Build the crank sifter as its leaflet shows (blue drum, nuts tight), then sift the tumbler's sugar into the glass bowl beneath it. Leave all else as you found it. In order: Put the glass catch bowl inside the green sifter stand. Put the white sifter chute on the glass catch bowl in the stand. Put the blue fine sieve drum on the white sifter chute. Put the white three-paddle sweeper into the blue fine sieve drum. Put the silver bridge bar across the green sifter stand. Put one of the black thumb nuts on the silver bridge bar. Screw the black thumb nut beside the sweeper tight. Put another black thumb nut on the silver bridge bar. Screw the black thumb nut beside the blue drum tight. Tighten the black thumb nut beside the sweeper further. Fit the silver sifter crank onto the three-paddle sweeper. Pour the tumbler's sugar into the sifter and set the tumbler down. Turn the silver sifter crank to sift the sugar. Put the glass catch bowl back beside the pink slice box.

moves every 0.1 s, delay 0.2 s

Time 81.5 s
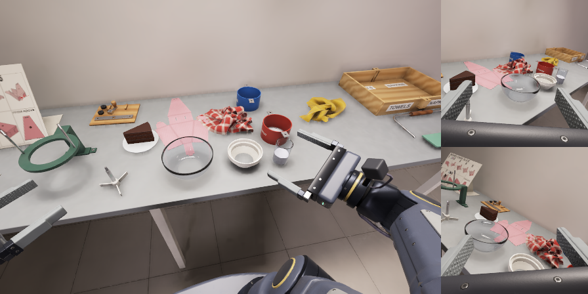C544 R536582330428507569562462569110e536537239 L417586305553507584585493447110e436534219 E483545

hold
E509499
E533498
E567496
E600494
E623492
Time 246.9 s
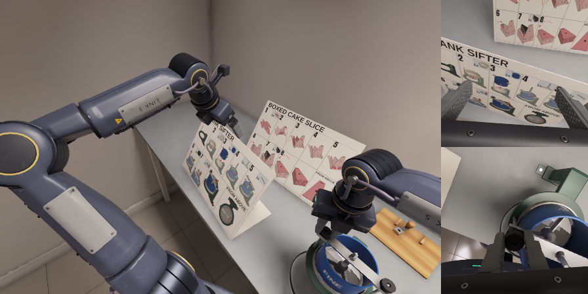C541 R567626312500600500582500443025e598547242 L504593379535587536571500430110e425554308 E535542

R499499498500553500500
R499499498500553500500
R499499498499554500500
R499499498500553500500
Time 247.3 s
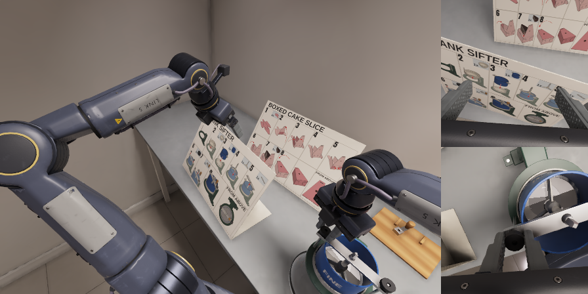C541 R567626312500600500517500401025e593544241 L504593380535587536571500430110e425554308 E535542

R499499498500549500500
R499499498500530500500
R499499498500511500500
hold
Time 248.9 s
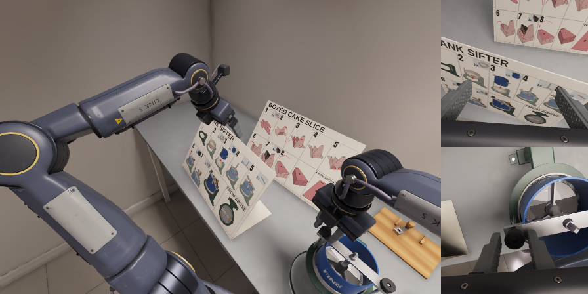C541 R567626311500600500564500423035e597546242 L504593380535587536571500429110e425554308 E535542

R500499498500448501500
R500500498500448500500
R500500499501449500500
R500500499501449500500
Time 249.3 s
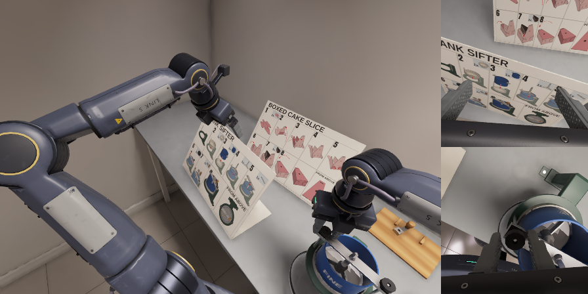C541 R567626311500600499600500490035e603551244 L504593380535587536571500429110e425554308 E535542

R500500498500448500500
R500499498500449500500
R500499499500449500500
R500500499500449500500
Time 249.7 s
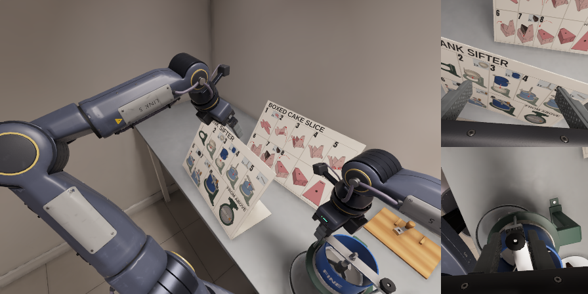C541 R567626311500600500578500563035e608556246 L504593380535587536571500429110e425554308 E535542

R500500499500448500500e515518509
R500500498500448500500
R500500499500449500500
R500499499500449500500
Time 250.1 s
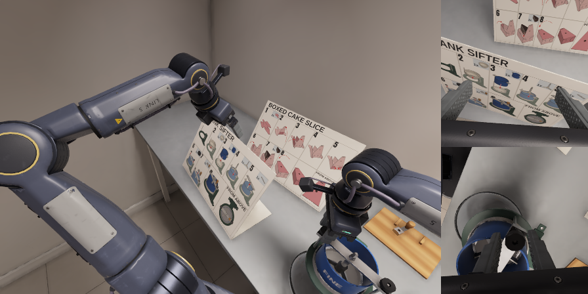C541 R567626312500600500511500599035e614563249 L505593380535587536571500429110e425554308 E535542

R500499499500449500500
R500500498500448500500
R500500498500449500500e510521510
R500499499500448500500
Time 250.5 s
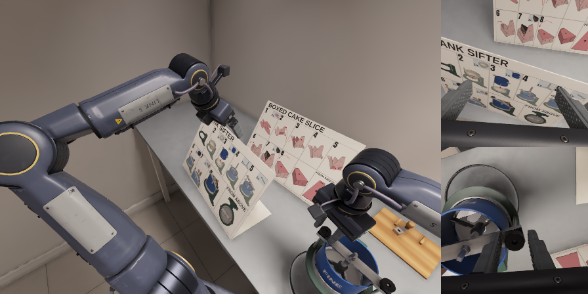C541 R567626312500600500439500579035e618570252 L504593380535587536571500430110e425554308 E535542

R500499499500448500465
R500500499500449500500
R500500498500452500500
R500500499500470500500
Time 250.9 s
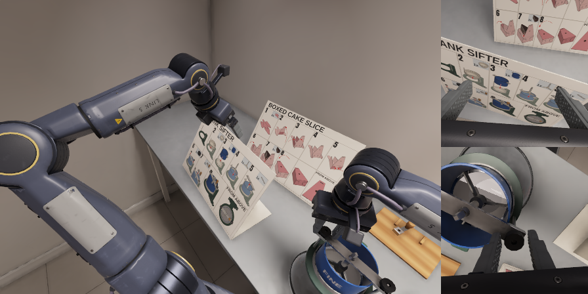C541 R567626311500600500401500513035e622579256 L504593380535587536571500430110e425554308 E535542

hold
hold
R499499499500500500500
hold
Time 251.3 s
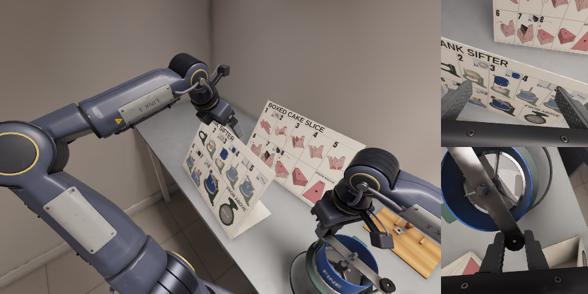C541 R567626312500600500403500477025e622581258 L504593380535587536571500430110e425554308 E535542

hold
R499499499500522500500e499495497
R499499499500544500500
R499499499500553500500
R499499499500553500500
R499499499500553499500e492482492
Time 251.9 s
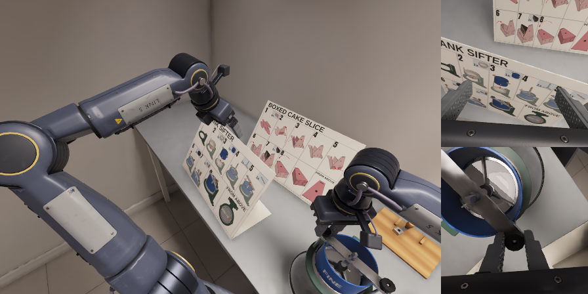C541 R567626312500600500402500519025e620576255 L504593380535587536571500430110e425554308 E535542

R500500499500553499500
R500499498500553500500
R500499498500553500500
R500499498500553500500
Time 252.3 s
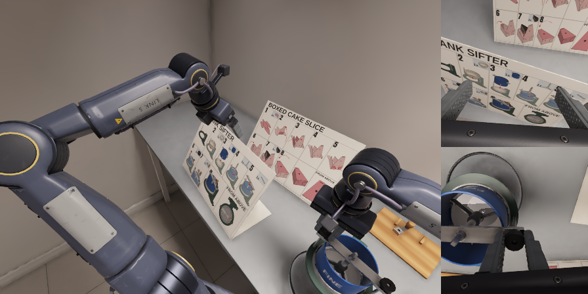C541 R567626312500600500445500583025e617568251 L504593380535587536571500430110e425554308 E535542

R500500498500554500500
R500500498500553500500
R500500498500553500500e489486495
R500500498499553500500
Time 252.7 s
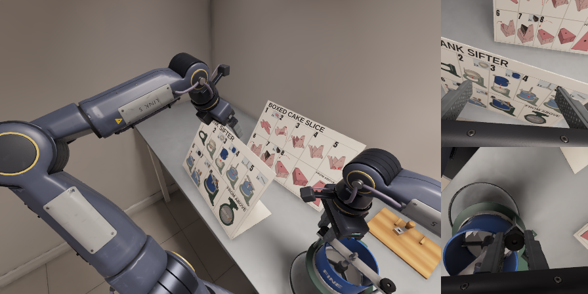C541 R567626312500600500521500598025e611559247 L504593380535587536571500430110e425554308 E535542

R500500498499553500500
R500500498500553500500
R499500498500552500500
R499500498499553500500
